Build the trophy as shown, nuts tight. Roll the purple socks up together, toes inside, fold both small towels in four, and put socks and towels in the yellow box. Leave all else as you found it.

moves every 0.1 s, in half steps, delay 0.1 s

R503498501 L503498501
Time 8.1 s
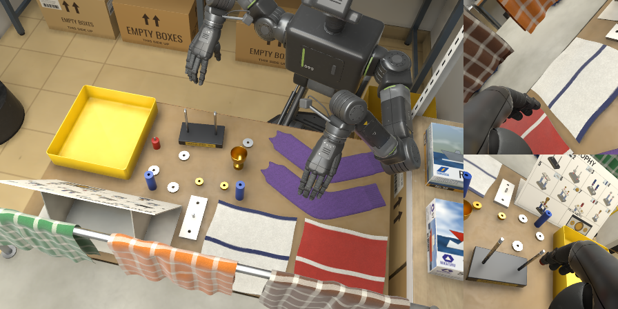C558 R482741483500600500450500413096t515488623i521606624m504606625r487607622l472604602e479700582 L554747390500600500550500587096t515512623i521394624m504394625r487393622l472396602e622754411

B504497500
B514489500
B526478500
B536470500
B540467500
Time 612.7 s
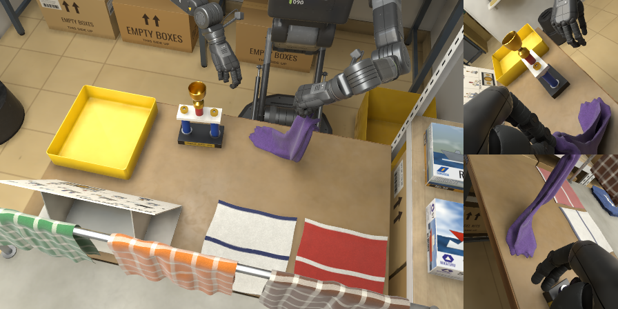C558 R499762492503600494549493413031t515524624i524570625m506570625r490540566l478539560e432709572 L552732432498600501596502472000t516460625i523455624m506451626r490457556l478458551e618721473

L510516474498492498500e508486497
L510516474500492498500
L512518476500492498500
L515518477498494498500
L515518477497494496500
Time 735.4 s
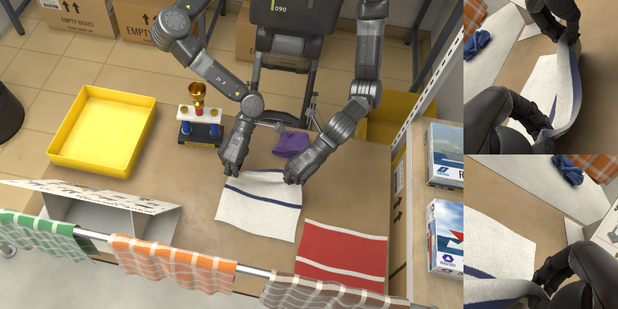C558 R503777411498600493450493414000t517541622i524558625m505555624r490543556l478542551e457693474 L548776404497600495586505550000t520457622i525441626m509444625r490457556l478458551e610760476

R533498490e526498488 L533498492 B498488496
R531498491 L529498493 B498489496
R525496492 L525498494500498500500 B498491497
R518498496 L519498495 B499493498
R514496497 L514498499 B499495499
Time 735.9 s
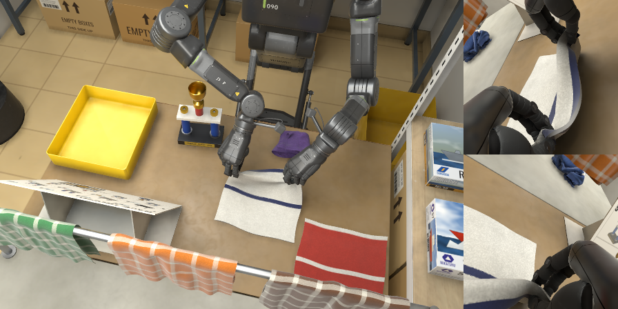C558 R504777411498600493451493413000t517541622i524558625m505555624r490543556l478542551e457694474 L548776404497600495586505550000t520457622i525441626m509444625r490457556l478458551e608759477

R510498498 L508498498 B500497499
L504498501
R502498501
hold
hold
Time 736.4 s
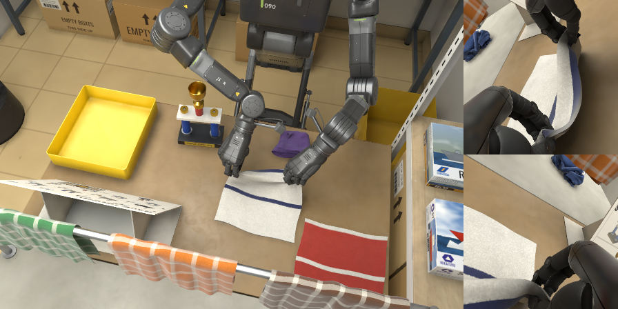C558 R504777411498600493450493413000t517541622i524558625m505555624r490543556l478542551e457695474 L548776404497600495586505550000t520457622i525441626m509444625r490457556l478458551e607759478

hold
hold
R500498508 L500498508
R502498516 L504498516
R504496524 L507498527
R505496530 L508496535
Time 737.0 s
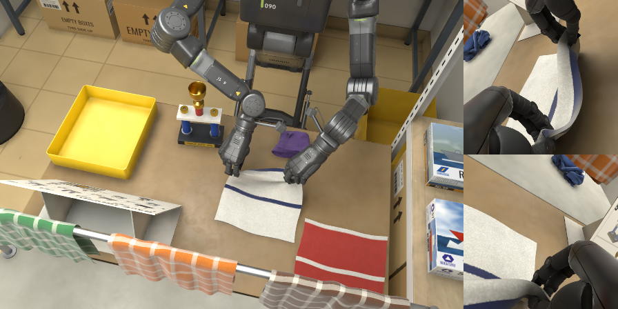C558 R504777412498600493450493413000t517541622i524558625m505555624r490543556l478542551e457695475 L548776405497600495586505550000t520457622i525441626m509444625r490457556l478458551e608760478

R508496535 L510496543
R510498541 L511498547
R510498543 L512498549
R509498545e498494500 L512498549
R509498545 L512498549
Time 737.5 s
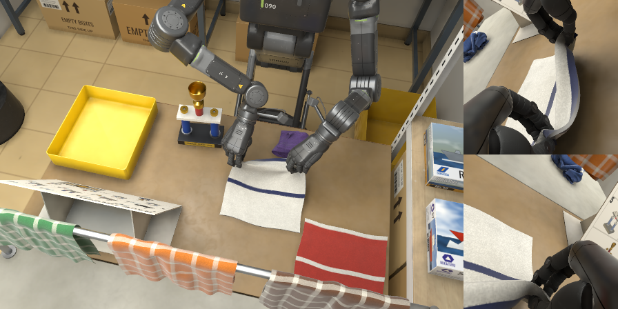C558 R506776421498600493450493413000t517541622i524558625m505555624r490543556l478542551e455695475 L551776415497600494586505550000t520457622i525441626m509444625r490457556l478458551e613763485

R509496545 L512498551500500500500
R508496543 L512496549
R507496539 L511498547
R506498534 L509498539
R507498527 L506498534
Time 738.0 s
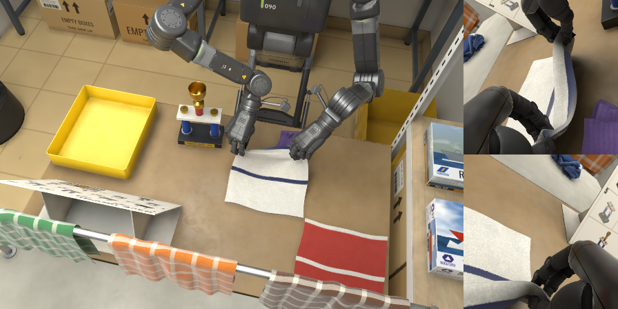C558 R509776431498600493450493414000t517541622i524558625m505555624r490543556l478542551e454694476 L554776427497600494586505551000t520457622i525441626m509444625r490457556l478458551e618766493

R505498519 L504498524
R503498514 L504498516500500500500
R500498508e502494500
L501498504
hold
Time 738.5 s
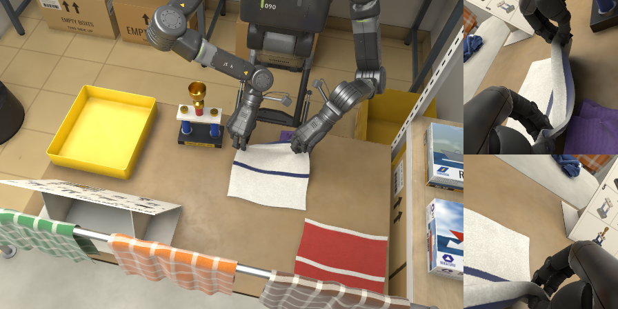C558 R510776435498600493450493413000t517541622i524558625m505555624r490543556l478542551e454694476 L556776432497600494586506551000t520457622i525441626m509444625r490457556l478458551e620767497

hold
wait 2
L499498502
R497498503 L497498503
hold
hold
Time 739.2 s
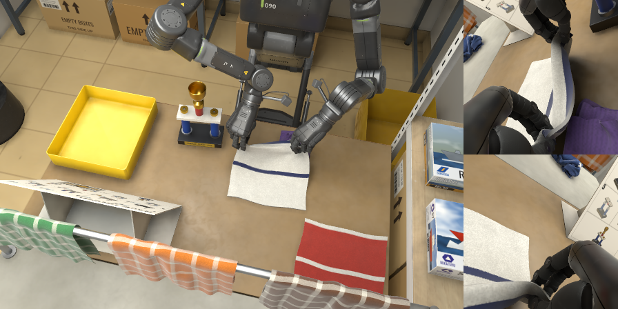C558 R509776435498600493450493413000t517541622i524558625m505555624r490543556l478542551e454694476 L555776432497600494586505551000t520457622i525441626m509444625r490457556l478458551e620767497

hold
R499498496502498500500 L499498494502500500500e490502492
R497498488506498499500 L496498484506500499500e485498481
R495496481510500498500 L494498475510500498500
R494496475512502497500 L492496465512500497500
R494498468516500496500 L492498457516500496500
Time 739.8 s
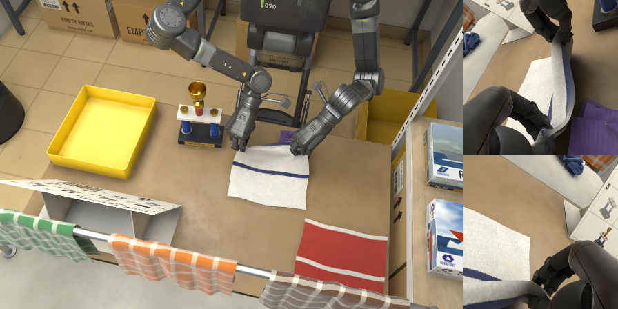C558 R509776434499600497451497413000t517541622i524558625m505555624r490543556l478542551e454693476 L555776429498600498586503551000t520457622i525441626m509444625r490457556l478458551e618766494

R493498465517500496500 L490498451517500496500
R493500463519500495500 L490500449519500495500
R495506464519500495500e511498495 L490502449519500495500t500476488
R495512464519500495500 L493508452519500495500
R495514464519500495500 L493514452517500496500
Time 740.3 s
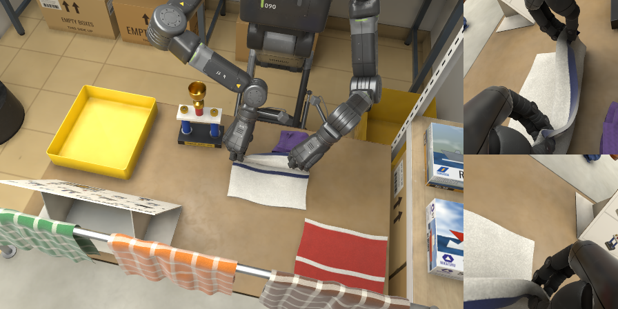C558 R508777425502599513451512414000t517541622i524558625m505555624r490543556l478542551e455693475 L553776418502599514586492550000t520457622i525441626m509444625r490457556l478458551e611760480

R494520468521500495500 L492520457517500496500
R495522470519500495500 L492522457519500495500i495518493
R495524472517500496500 L494526458519500495500
R496524474517500496500 L493526461517500496500
R497522478516500496500 L494522466514500497500i498519492m497513493
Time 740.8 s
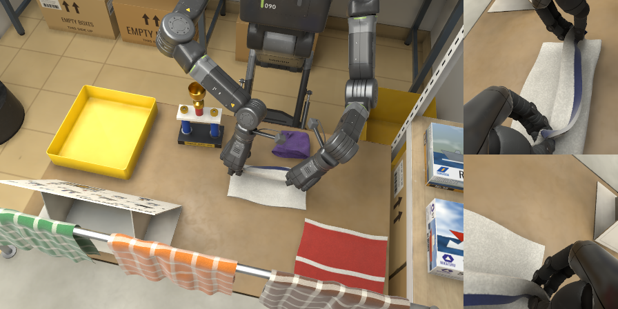C558 R507782417506595530452529417000t517541622i524558625m505554624r490543556l478542551e461698473 L551782406505595531586480547000t519458622i523441626m509445624r490457556l478458551e603751468

R496516483512500497500 L495516472512500497500
R497510488508500498500 L498510482508500498500
R496506493 L498506490i494518493m496514493
Lt498475488
R500500502500500500500
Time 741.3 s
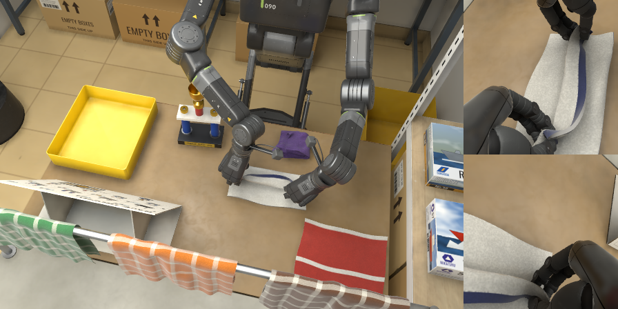C558 R506786413508592539452538421000t517541622i524558625m505554624r490543556l478542551e466704472 L550786400507591540585473545000t521458622i526442626m507446624r490457556l478458551e597743461

L500498502
Lt500475487i497519492
hold
hold
hold
L500496502502500500500
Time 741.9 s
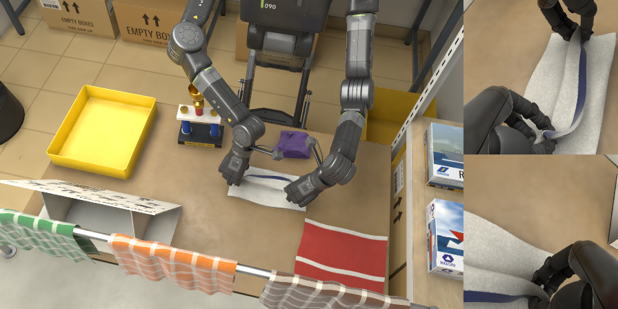C558 R506786413508592539452538421000t517541622i524558625m505554624r490543556l478542551e467704472 L550787400507592540585474545000t520457622i526442626m503451623r490457556l478458551e597743461

Re507488496
Re513478493 L499498502
Re517468492
Re517468494
Re521470493
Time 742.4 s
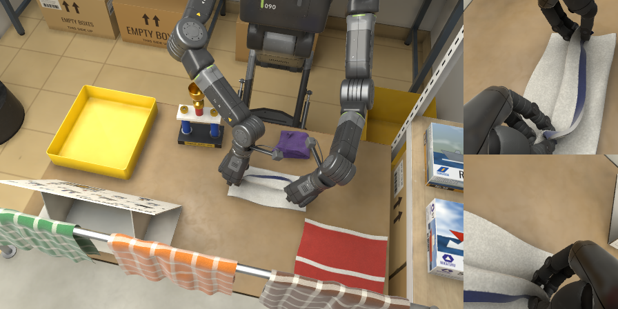C558 R506787413508592539452538421000t517541622i524558625m505554624r490543556l478542551e468700471 L550787400507591541585473545000t520457622i527442626m503451623r490457556l478458551e596743461

hold
hold
R499498502
hold
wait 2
R498498500494500501500t502523489i497485494m501489494r500500501l500500501 L499498502494500501500t499478489i494517493m502507496r500500501
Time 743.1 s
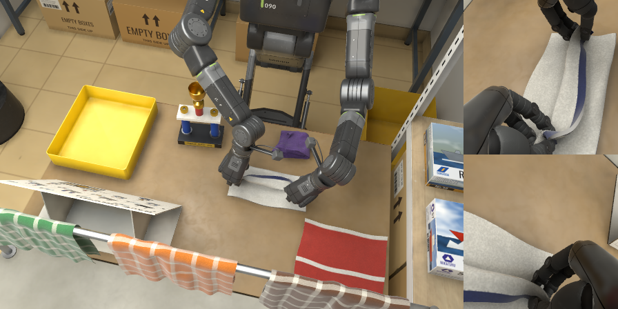C558 R506786413508592539452538421000t517541622i524558625m505554624r490543556l478542551e471696470 L550787400507591541585473545000t520457622i527442626m503451623r490457556l478458551e596743461

R498500499490500502500t500510496i499494497m501498498r500500503l501498502 L496498501488500503500t497491496i496507496m503499499r500501502l501502502
R494500493486500503500t499493501i500504500m501509501r500498505l501497505e490504502 L495498497486500501500t496509501i498496499m503487502r500502506l501502506
R493498489486500503500t498486502i500509500m500513501r500498506l501498507e488512503 L496498491486500501500t496517502i499492499m502483502r500503507
R490500486486500503500t498484502i500509500m500512501e492512502 L495500489486500503500t495519503i499492500m502483503r500501507l500501503
R489500482486500503500m500506501e493510504 L497498486486500503500t497513501l500500502
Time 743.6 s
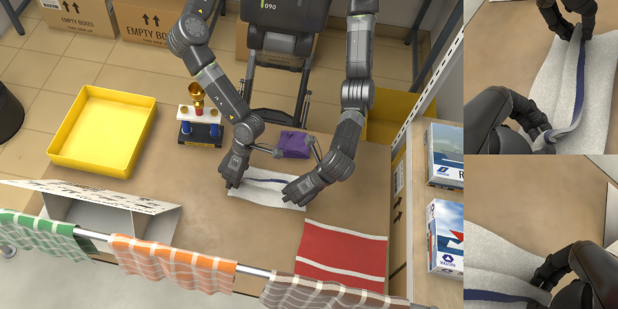C558 R505787410506595531452530418017t515532623i524564625m506564625r490541562l479539557e469696471 L549787398506595532586479547016t516468623i524436625m506436625r490460563l479460556e598746462

R489500482486500501500t500496500i500501500r500500502l500500502e494510501 L498498484486500503500t499504500i500498500m500498500r500500502l500500502
R491498482486500501500m500499500r500500502e492514502 L498498482484498504500t500499500r500500501
R491496482484500504500t500501501e496512501 L500498484484500504500i500501500m499502500
R491498482486500503500t500501500r500499502e495514503 L502498483486500503500m500501500l500501501
R491498480490500502500t500505499i500499500m500497499r500499500l500500499e500516502 L504496483t500495499i500503499m500502499r500500499
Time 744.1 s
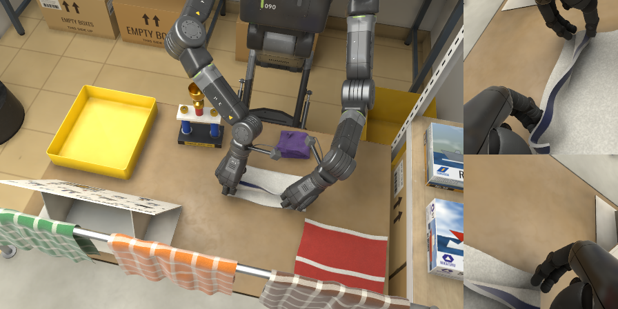C558 R503787405504598519451519415027t515526624i524567625m506567625r490541565l479539560e467698471 L549787393503598520586487549026t515474624i524432625m506432625r490460566l478460559e599747464

R490500478t500501500i500500501m501500500r500499501l501500500e504522501 L506500482t501492498i499505499m500504499r500500497l501500497
R490500478i500501500m500501500 L504498481t500494499i500503499m500502499l501499497
R491502480t500498501 L504500481t500498500i500501500m500501500r500500497
R491500482 L502498483t500501501r500500497l500499498
R491498482 L504496483t500502501r500499498
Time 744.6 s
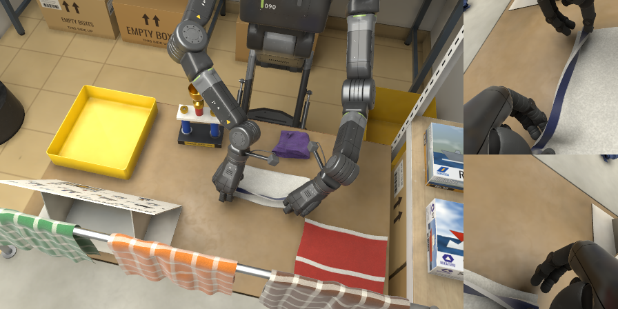C558 R501788399503598517451516414026t515527624i524568625m506568625r490540566l479539560e468702471 L550788388502598518586489550017t515468623i524436625m506435624r490460562l479460556e598744461

R492496483i500499500 L503496485t500506501i500497501m500498501r500500502l500500503
R492498485 L503496487r500501503l500500503
R495498487 L502498489r500501503
R496496491 L502496491i500499500r500500502l500500501
R499488494 L501488496
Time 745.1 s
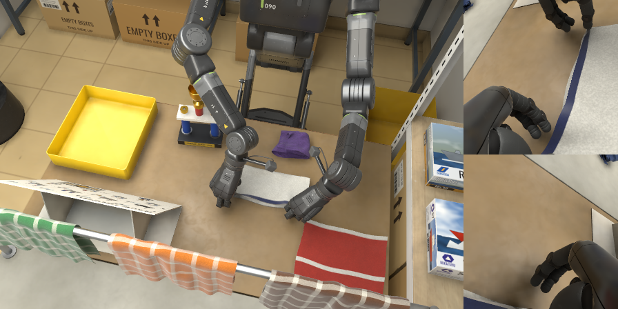C558 R499788394503598517451516414026t515526625i524567625m506568625r490540566l479539560e471705471 L550787384502598518586489550025t515473624i524433626m506433625r491461564l479460558e596740458

R498476499 L502478500r499499502l500501501
R499464502 L500464500
R499456502 L500456502
R499454502 L499452504
R499456502 L499456504
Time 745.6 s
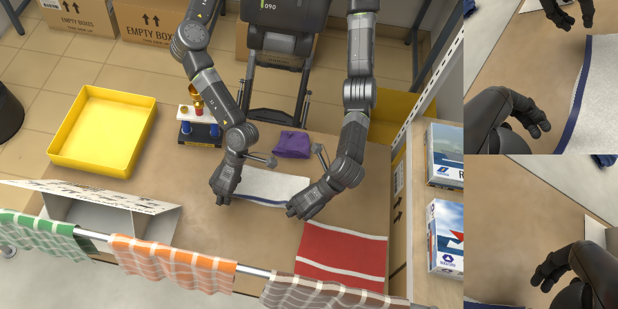C558 R499781394503599517451516414026t515526625i524567625m506568625r490540566l479539560e470701471 L551781383502598518586489550025t515474624i524433625m506433625r490460566l478461559e596738457

R499472504e496480501 L499472502
hold
hold
hold
hold
R498486507498500499500t500495500i500506500m500505500 L494496508498506500500t500505500i500495500m500494500
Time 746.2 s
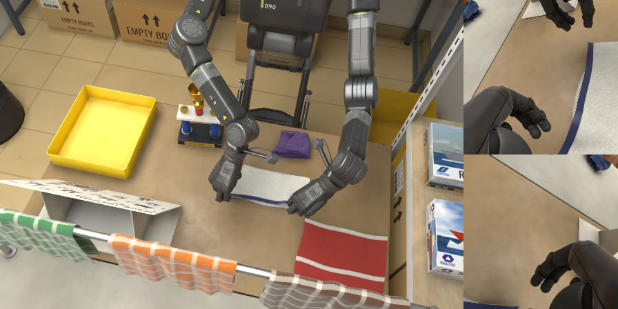C558 R499776394503599517451516414026t515526625i524567625m506568625r490540566l479539560e469697471 L551776383502598518586489550025t515474624i524433625m506433625r490460566l478461559e597737456

R495474514496500499500t500489500i500511500m500511500 L487496515496512501500t500511500i500489500m500489500
R493458520494500499500t500485500i500515500m500514500 L481498523494518499500t500516500i500484500m500484500
R493448529493500498500 L476500528492524500500t500515500i500486500m500486500
R492442533491500498500 L473500531490528500500i500491500
R490442535492500500500e459452518 L471500534490528502500
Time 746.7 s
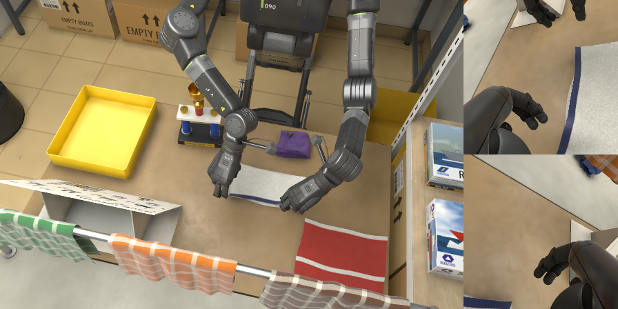C558 R498770397504599513451513414054t515513625i524581625m506581625r490540566l479539560e462692473 L548776386504599514591491540056t515489625i524417626m506417625r490460566l478461559e597739458

R491444539492500502500e465452519 L471500534492528502500t500501500
R492446543492500502500 L473498531492530502500
R491450547492500502500 L473502531492530500500
R489454548493500504500 L473504533492530502500
R490458546493500504500 L472506536495528503500
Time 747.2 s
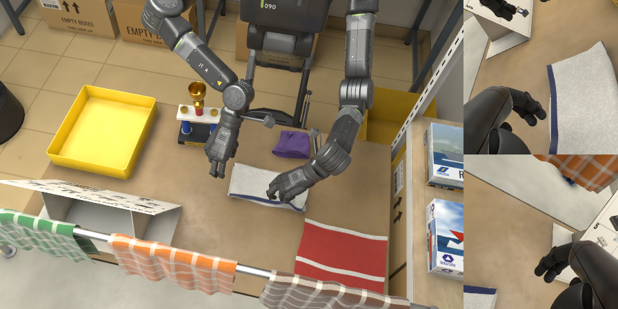C558 R496756406503600505451506413057t515511625i524583625m506583625r490540566l479539560e452680478 L541777394505600505598494516064t515493625i524414626m506414625r490460566l478461559e595742460

R491462541493500504500 L472510536495528505500
R495472530 L472516536498528507500
R496482519499500502500 L476518535499528506500
R500490510 L479518532499526506500
L482516527499522506500
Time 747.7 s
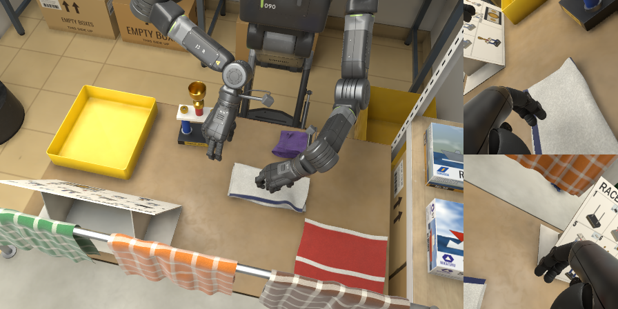C558 R494749415500600500451500413057t515511625i524583625m506583625r490540566l479539560e446675483 L533781402502600500600498492064t515493625i524414626m506414625r490460566l478461559e593745462

L485514522501516506500
R500498502 L488512517501512504500
L493516512500508502500
L498520507
L500520502
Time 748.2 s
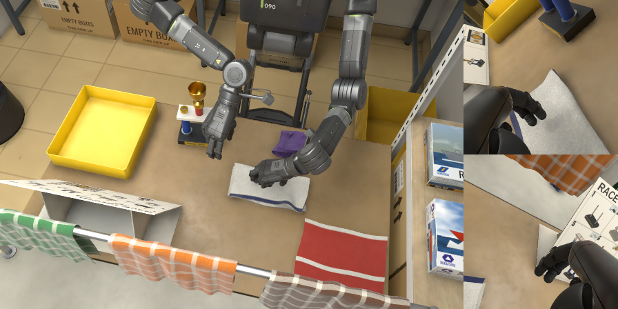C558 R494748415500600500451500413057t515511625i524583625m506583625r490540566l479539560e446674483 L530785407498600500598502478064t515493625i524414626m506414625r490460566l478461559e591747464

L502518501
L502514501
L500512502
L500508502
L500506502
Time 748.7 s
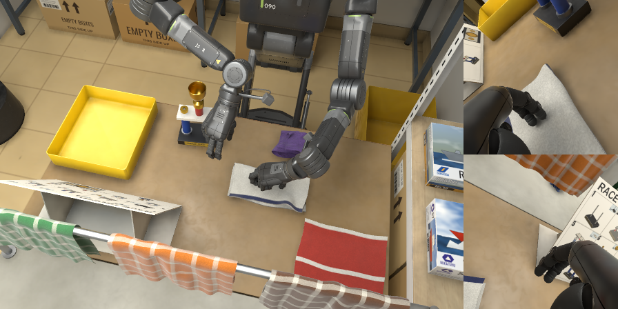C558 R494748415500600500451500413057t515511625i524583625m506583625r490540566l479539560e446675483 L530790407498600501598502478064t515493625i524414626m506414625r490460566l478461559e591747464

hold
hold
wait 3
R502498501 Lm500499500
hold
Li500500499
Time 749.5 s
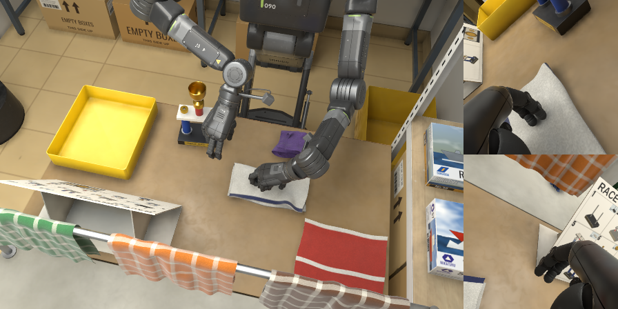C558 R494748415500600500451500413057t515511625i524583625m506583625r490540566l479539560e446675483 L530790407498600500597502478064t515493624i524414626m506414625r490460566l478461559e591747464

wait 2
Lt500497500i500504500m500502500
Lt500495500i500507501m500505500
L502502501
Lt500495500i500506500m500505500
Lt500495500i500505500m500505500
Li500505500m500505500
